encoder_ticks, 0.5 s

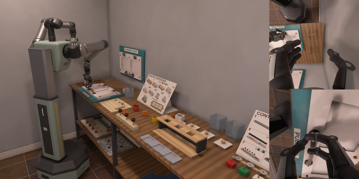R joints 100 21 -130 117 -53 -8 -162, 403 -110 891, 0 0 -100, 95 -30 0, 33, tips 0 -26 145, 23 -13 126, 0 24 146, -23 -13 126. L joints 140 19 -133 82 -76 49 12, 578 192 1272, -1 0 -100, 63 77 -1, 76, tips 0 48 145, 23 -46 147, 0 -46 146, -23 -46 147. Torso joints 823. Base. Camera -1442 -1523 1619, 86 39 -32, 41 -91 0
3182,2284,568,3379,1448,1962,205,33,0,-26,145,23,-13,126,0,24,146,-23,-13,126,3636,2259,540,2984,1180,2606,2187,76,0,48,145,23,-46,147,0,-46,146,-23,-46,147,823,0,0,2048

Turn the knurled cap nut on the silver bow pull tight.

3180,2281,567,3376,1449,1964,196,16,0,-16,145,23,-13,126,0,16,146,-23,-13,126,3636,2260,540,2984,1180,2606,2187,76,0,48,144,23,-46,147,0,-46,146,-23,-46,147,823,0,0,2048
